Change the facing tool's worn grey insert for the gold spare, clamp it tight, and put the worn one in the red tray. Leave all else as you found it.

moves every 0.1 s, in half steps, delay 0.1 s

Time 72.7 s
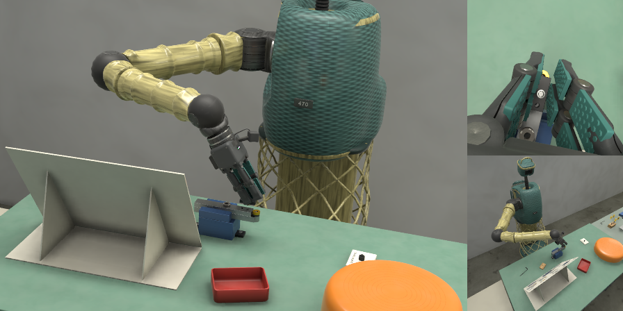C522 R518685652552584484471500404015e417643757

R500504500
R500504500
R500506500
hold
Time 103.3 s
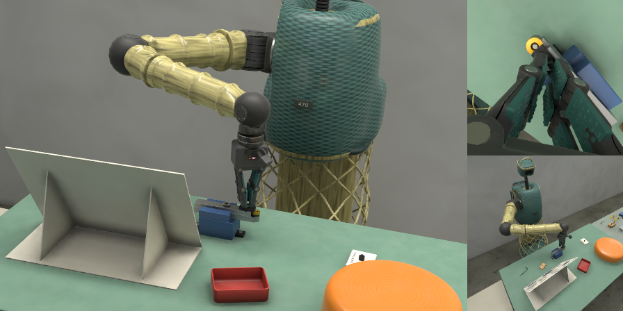C522 R516690656499600500400499495008e433625742

R513500496500600500500
R513500494499602498500
R512502492498604501500
R509502489498606501500e512490492
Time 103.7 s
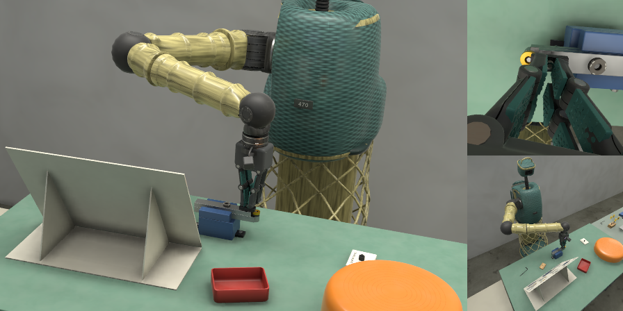C522 R519690655500600500424500565008e435622740

R507500487498606501500e510494493
R504500486499606498500
R502500487498604501500
R500500487498600501500
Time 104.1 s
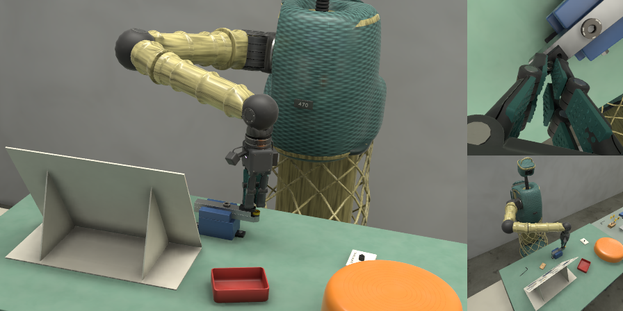C522 R520690653501600500492500600008e438620739

R496500489498596501500e506490498
R495500491498572501500
R496502495501544502510
R499502498501520502509
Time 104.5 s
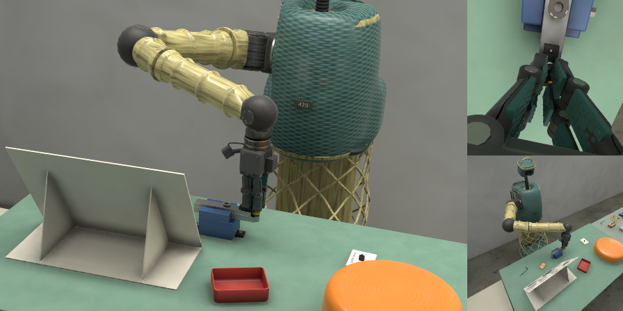C522 R520690651500600500551500586008e439618738

hold
R500500500
hold
hold
R504498505500456500500
